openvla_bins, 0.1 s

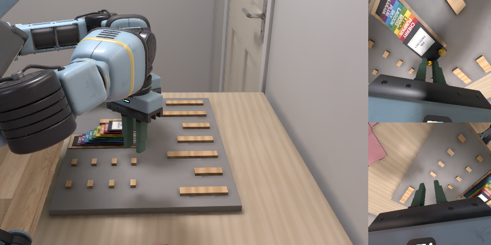R -104 45 999, -4 90 43, -81 -28 51, 23. L -117 2 1197, -3 90 43, 83 -22 51, 15. Base. Camera 1410, 3 -90 -44

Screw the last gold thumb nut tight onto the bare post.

128 128 128 128 128 128 52 128 128 128 128 128 128 19 128 128 128
